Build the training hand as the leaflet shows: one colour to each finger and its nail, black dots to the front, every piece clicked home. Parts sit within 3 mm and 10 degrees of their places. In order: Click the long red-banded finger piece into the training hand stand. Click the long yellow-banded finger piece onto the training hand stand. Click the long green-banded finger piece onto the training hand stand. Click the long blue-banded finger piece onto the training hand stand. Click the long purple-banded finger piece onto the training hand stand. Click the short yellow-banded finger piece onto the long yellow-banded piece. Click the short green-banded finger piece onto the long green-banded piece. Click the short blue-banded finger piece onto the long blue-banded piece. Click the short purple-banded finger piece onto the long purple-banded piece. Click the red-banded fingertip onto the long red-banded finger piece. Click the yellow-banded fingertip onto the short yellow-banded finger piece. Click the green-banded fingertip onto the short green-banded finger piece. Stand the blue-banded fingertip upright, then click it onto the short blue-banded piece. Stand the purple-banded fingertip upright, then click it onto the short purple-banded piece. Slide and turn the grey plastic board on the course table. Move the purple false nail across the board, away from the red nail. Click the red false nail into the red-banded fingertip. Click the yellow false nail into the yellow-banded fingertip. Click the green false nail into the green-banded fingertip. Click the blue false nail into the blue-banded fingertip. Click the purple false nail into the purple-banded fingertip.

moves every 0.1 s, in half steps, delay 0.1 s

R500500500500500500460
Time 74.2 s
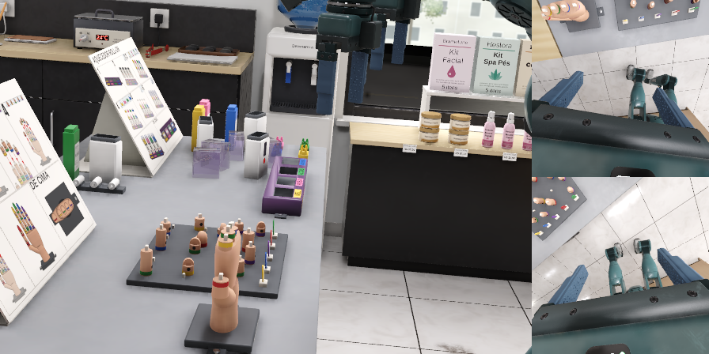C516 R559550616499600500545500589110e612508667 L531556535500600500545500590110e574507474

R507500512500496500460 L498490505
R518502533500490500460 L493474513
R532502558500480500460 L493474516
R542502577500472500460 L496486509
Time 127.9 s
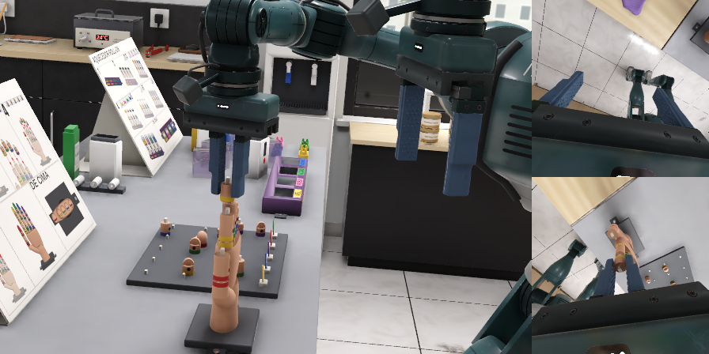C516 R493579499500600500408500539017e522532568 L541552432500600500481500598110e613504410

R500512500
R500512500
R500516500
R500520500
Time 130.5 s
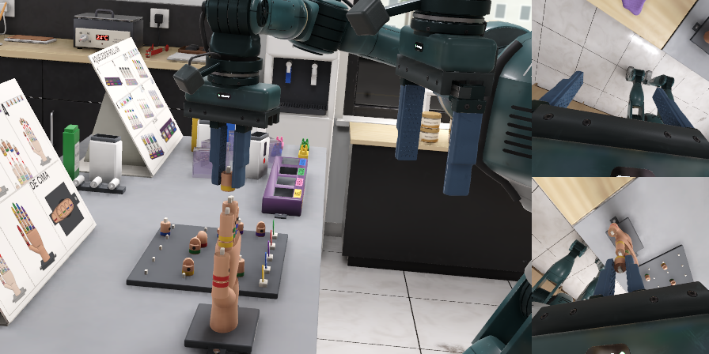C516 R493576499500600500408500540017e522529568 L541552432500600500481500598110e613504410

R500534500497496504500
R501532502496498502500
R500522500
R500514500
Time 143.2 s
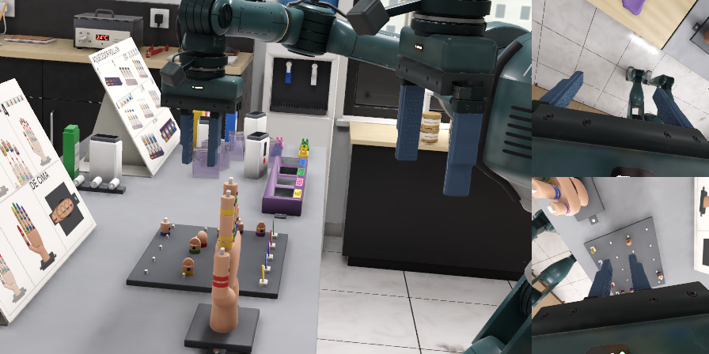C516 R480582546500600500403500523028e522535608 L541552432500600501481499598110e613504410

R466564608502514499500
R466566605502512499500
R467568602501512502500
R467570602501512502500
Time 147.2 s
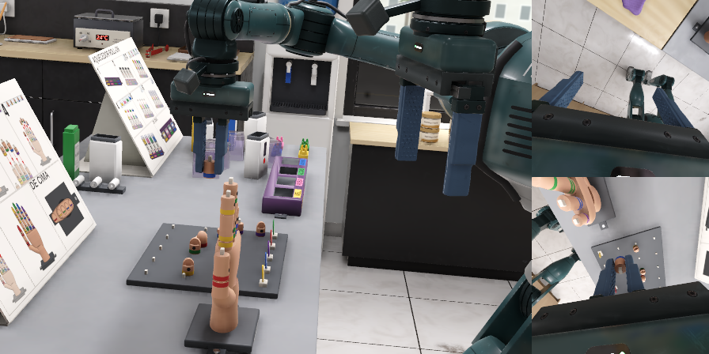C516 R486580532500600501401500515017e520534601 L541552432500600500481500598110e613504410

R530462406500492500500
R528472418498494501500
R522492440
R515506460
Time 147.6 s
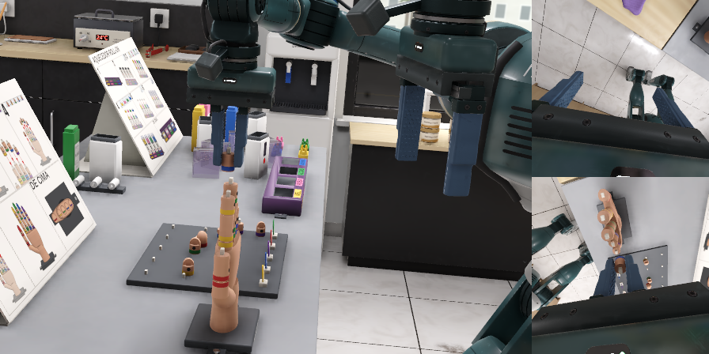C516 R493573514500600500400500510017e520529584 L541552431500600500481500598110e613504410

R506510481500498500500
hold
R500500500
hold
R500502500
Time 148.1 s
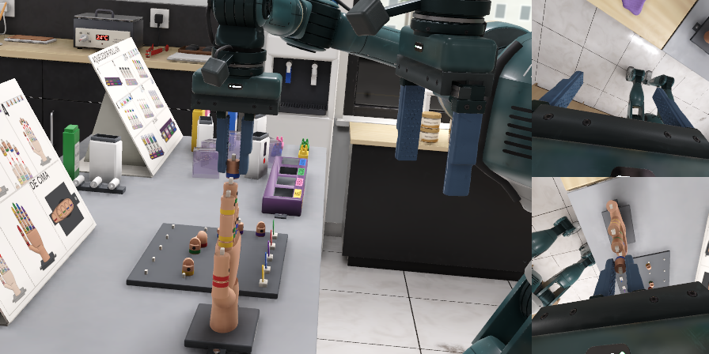C516 R495574510500600500400500509017e520530580 L541552432500600500481500598110e613504410

R500510500500502500500
R499520503
R499524503500504500500
R500522500
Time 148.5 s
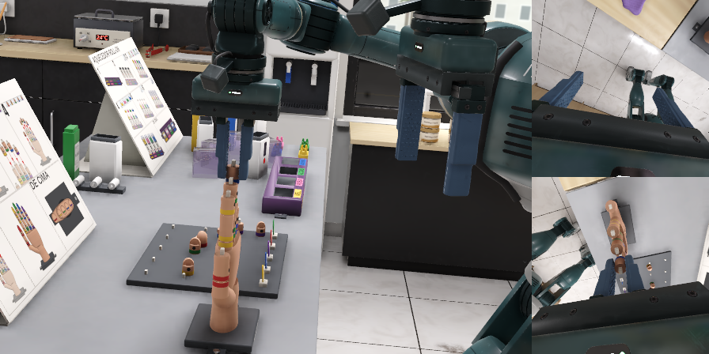C516 R494577510500600500401500510017e520531580 L541552432500600500481500598110e613504410

R500518500
R500516500
R500514500
R500512500
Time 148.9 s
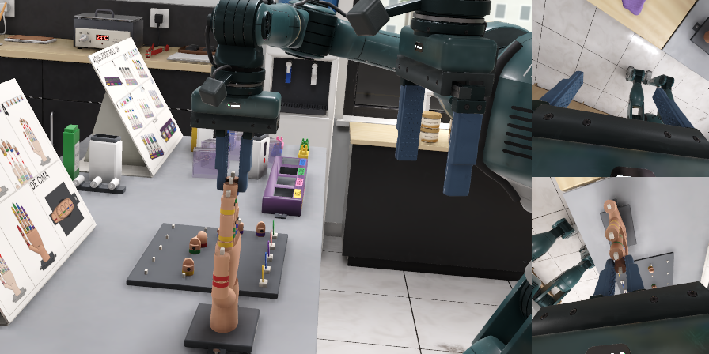C516 R495581510500600500401500511017e519534581 L541552432500600500481500598110e613504410

R500514500
R500518500
R498518501
R500516500
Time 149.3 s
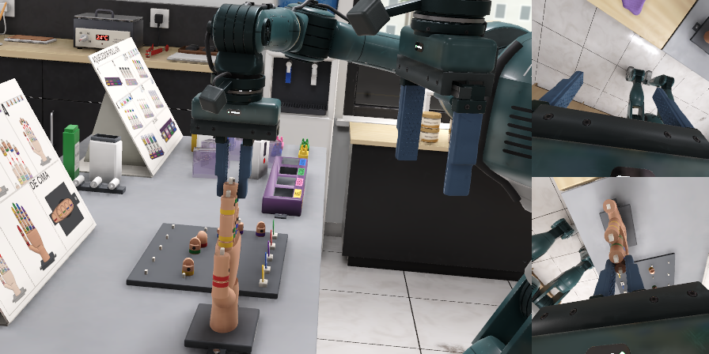C516 R495582510499600500401499511017e519534581 L541552432500600500481500598110e613504410

R500518500
hold
R500512500
R500508500e500496500
R499504498
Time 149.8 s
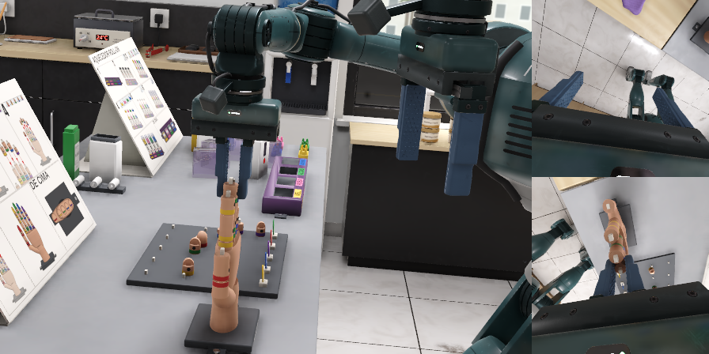C516 R495583510499600500401499511017e519535581 L541552432500600500481500598110e613504410

R499500498
R500498500
hold
hold
hold
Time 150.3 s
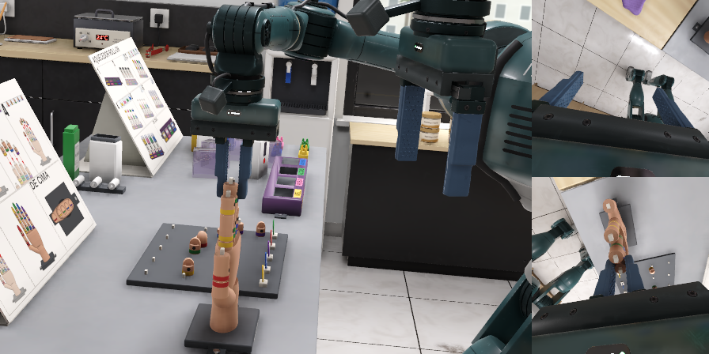C516 R495583510500600500401500511017e519534581 L541552432500600501481500598110e613504410

hold
R499498498500500500510
R500498500500500500509
hold
hold
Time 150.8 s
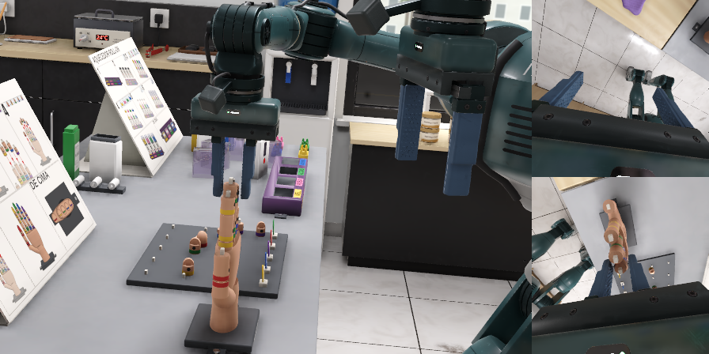C516 R495582510500600500401500511026e519534581 L541552432500600500481500598110e613504410

R500486500
R499458498
R499450523
R503470567
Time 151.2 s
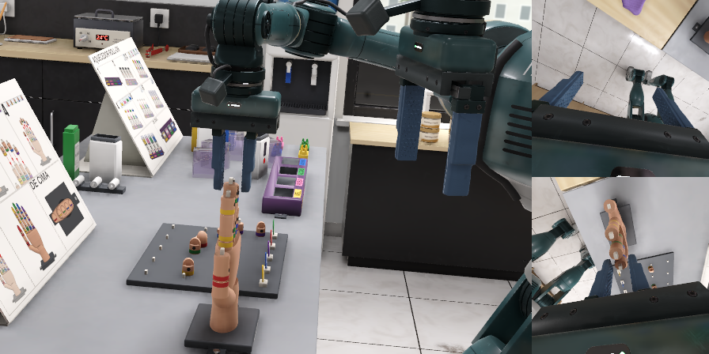C516 R494578510500600500401500511026e520532581 L541552432500600500481500598110e613504410

R503496605e504498603
R504516619499498498500e511508615
R506530622e519518617
R505538621502496499500e527524611
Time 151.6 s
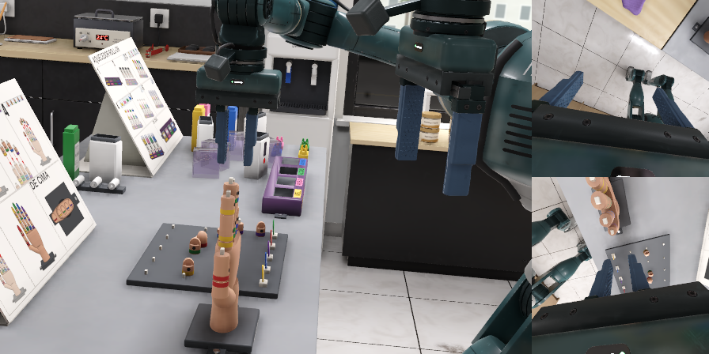C516 R495576529499600500401500511026e521531599 L541552432500600501481500598110e613504410

R505542621e535528609
R504544619e541528600
R505548618499498498500e547530593
R505550618501496497500e553532587
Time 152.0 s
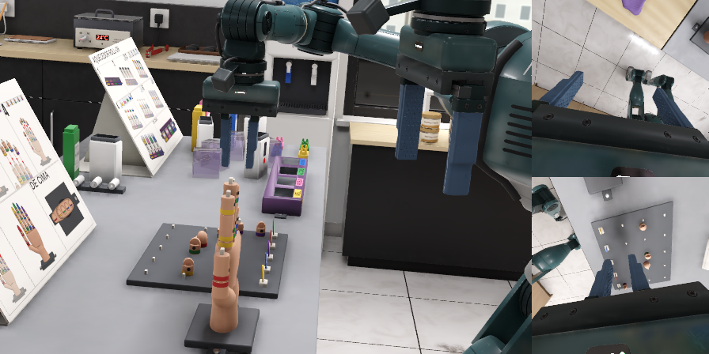C516 R495584555499600500400499509026e527536623 L541552432500600501481499598110e613504410

R504552614500496500500e557528578
R504556614e563524573
R503560610500498500500
R504566607502498499500
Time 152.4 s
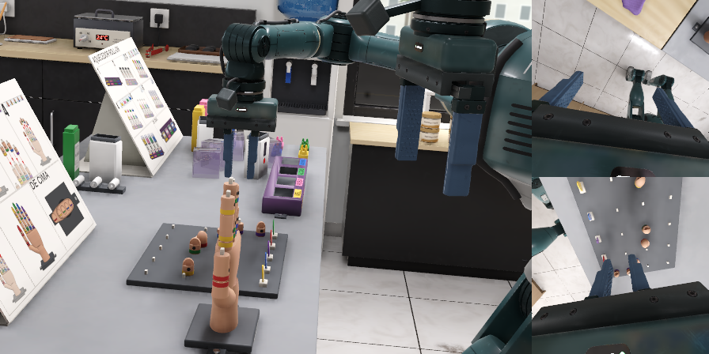C516 R496596579500600499400500507026e540543641 L541552432500600501481499598110e613504410

R505570596502498499500
R504574578
R503570551
R502558524
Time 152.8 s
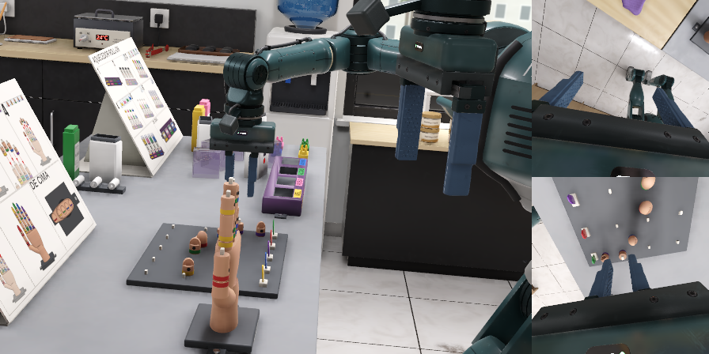C516 R496611600500600500400500505026e551548651 L541552432500600500481500598110e613504410

R500538504
R498518501
R500504500
hold
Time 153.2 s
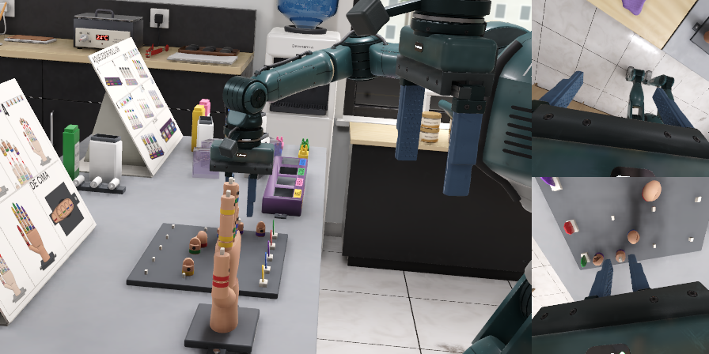C516 R496620603500600500400500505026e552550651 L541552432500600500481500598110e613504410

hold
hold
R499514498500492500500
R500528500500486500500
R500534500500488500500
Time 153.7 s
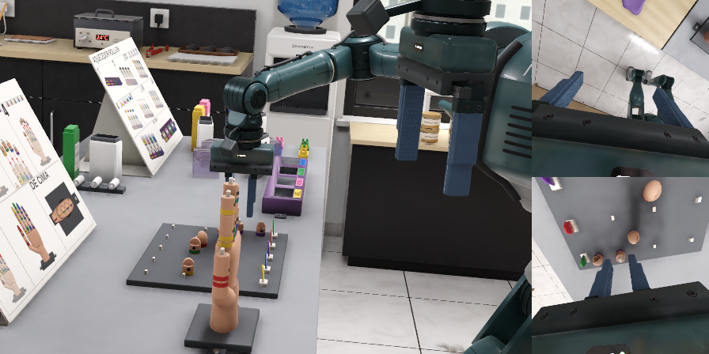C516 R496620603500600500400500503026e552551651 L541552432500600500481500598110e613504410

R500528500
R500516500
hold
hold
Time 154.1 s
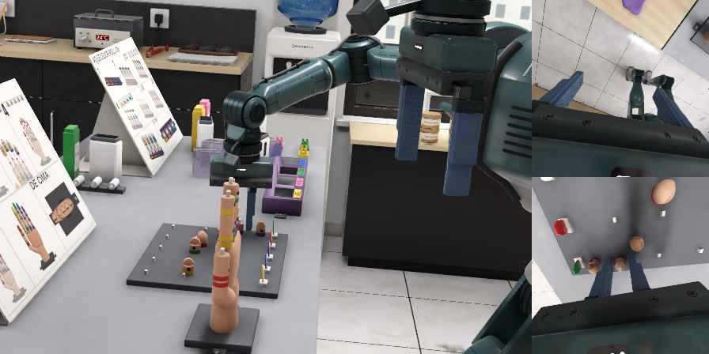C516 R496626603500600500400500498026e551552650 L541552432500600500481500598110e613504410

hold
R500500500500500500474
hold
hold
hold
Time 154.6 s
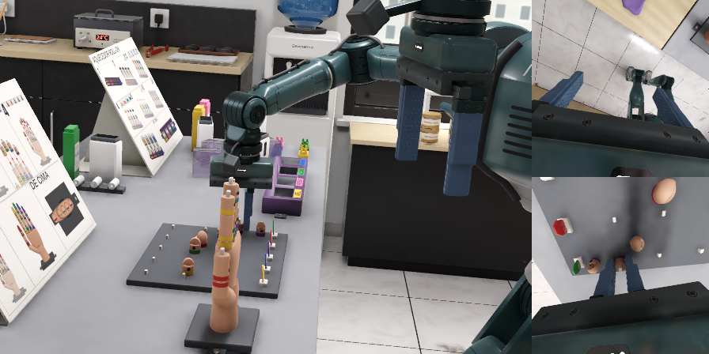C516 R496626603500600500400500498016e551552650 L541552432500600500481500598110e613504410

hold
hold
R500486500
R500462500
R500436488e502478504
